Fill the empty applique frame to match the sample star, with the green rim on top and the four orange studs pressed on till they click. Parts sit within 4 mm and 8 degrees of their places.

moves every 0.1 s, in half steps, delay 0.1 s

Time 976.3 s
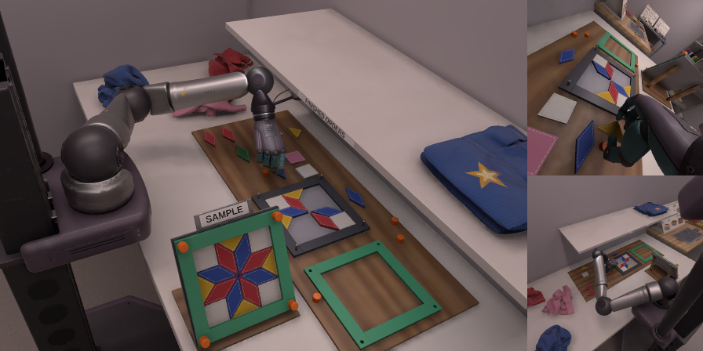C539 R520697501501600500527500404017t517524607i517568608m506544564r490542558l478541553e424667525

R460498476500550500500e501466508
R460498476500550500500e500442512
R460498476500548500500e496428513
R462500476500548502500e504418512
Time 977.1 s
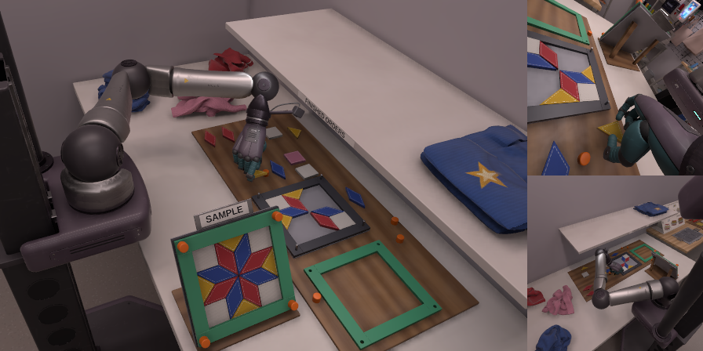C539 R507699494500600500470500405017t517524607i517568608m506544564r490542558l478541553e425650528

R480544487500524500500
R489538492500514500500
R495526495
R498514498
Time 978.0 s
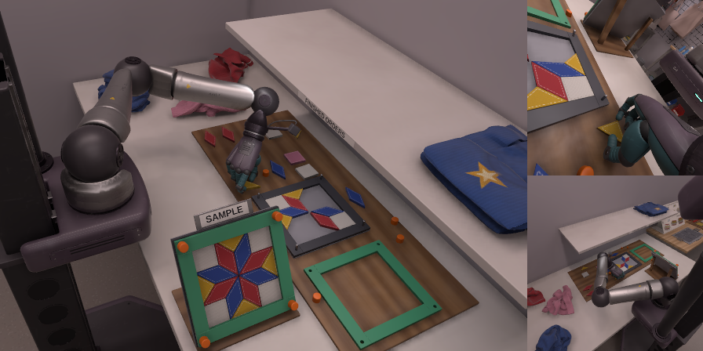C539 R504707492500600500456500410017t517524607i517568608m506544564r490542558l478541553e426648528

Rt500502499i501497499
Rt500500501i500499500
Rt500498500i500502500
Rt500496501i500504500
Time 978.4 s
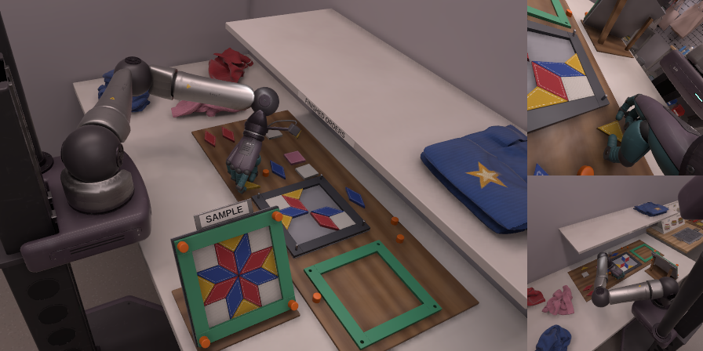C539 R504708492500600500456500410017t517524607i517568608m506544564r490542558l478541553e426648528

Rt500497500m500500501r500500501l500500501
Ri500502500m500499505r500500502
R500494498t500500499m500499507l500499502
R500486498m500499507r500497504l501498503
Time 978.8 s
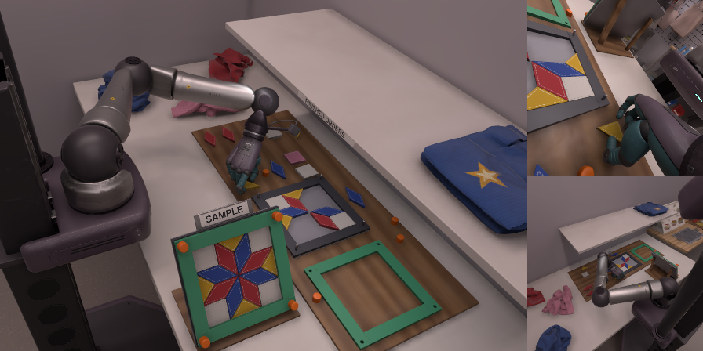C539 R504707492500600500456500410022t517521607i517572608m506543569r490542559l478541554e426648528

R500470498t499499499i499501499m500500505r500497504l501498503
R499452496t499499500l501499503
R497446496r500500502l500500502
R498454498m500500501l500500502
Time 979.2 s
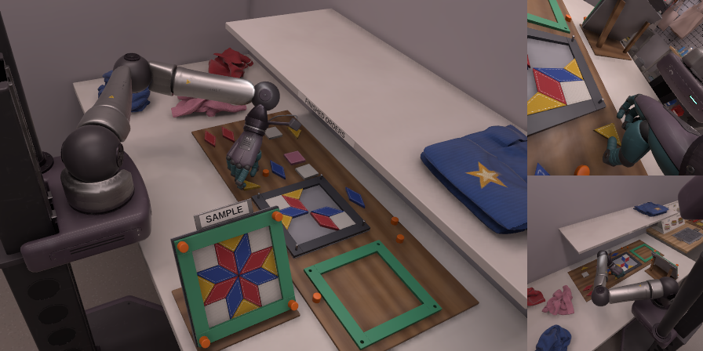C539 R504702492501600500456500410023t516520606i517573607m506543573r490539563l479539557e426645528

R498470498r500501501
R500484498r500501501l500500502e504486499
Rr500501501e504490499
Rr500501502
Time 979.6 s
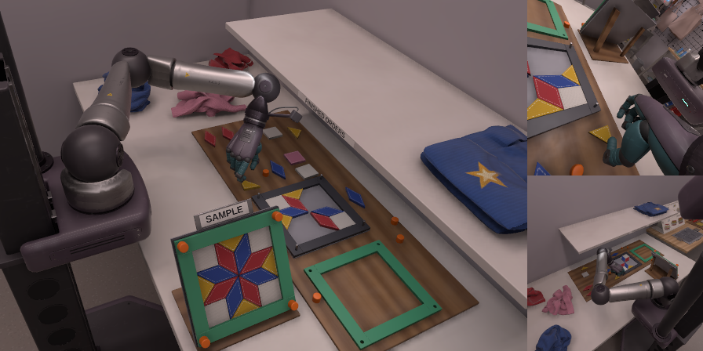C539 R504697492500600500456500410023t516520607i516573607m506543574r490540565l479539559e426642528

hold
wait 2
Re500526502
Re500550502
Re502568500
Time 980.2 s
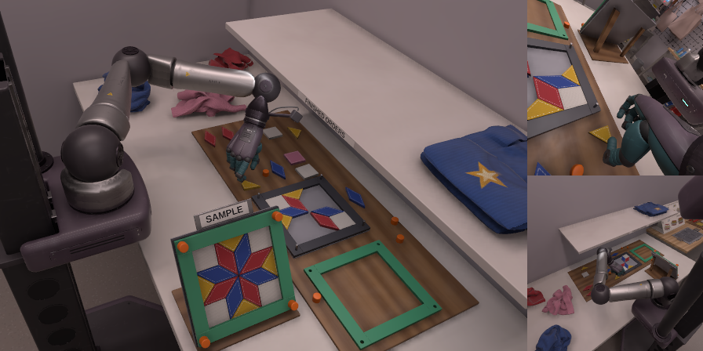C539 R504697492500600500456500410023t516520607i516573607m506543574r490541566l479539560e426644528

Re504570497
hold
hold
hold
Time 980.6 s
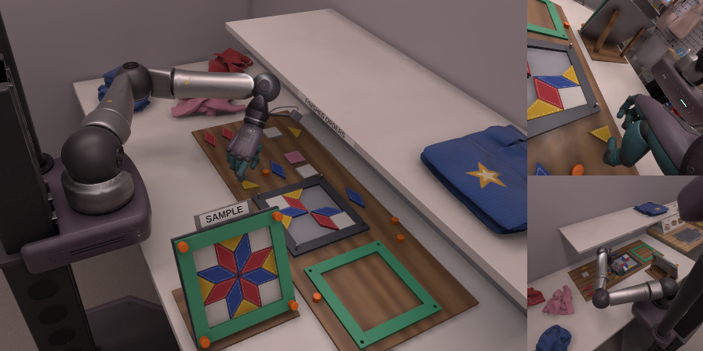C539 R504697492500600500456500410023t516520607i516573607m506543574r490541566l479539560e426653528

hold
R500498498500496500500
R500498498500490500500e490482502
R500498498500472500500e468474501
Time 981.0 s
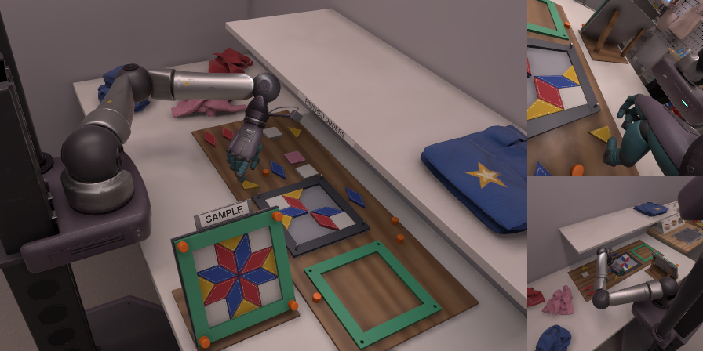C539 R504697492500600500458500409023t516520607i516573607m506543574r490541566l479539560e426652528

R498500498500452500500
R498498498500430500500
R498500498500414500500
R500498498500404500500e403504488
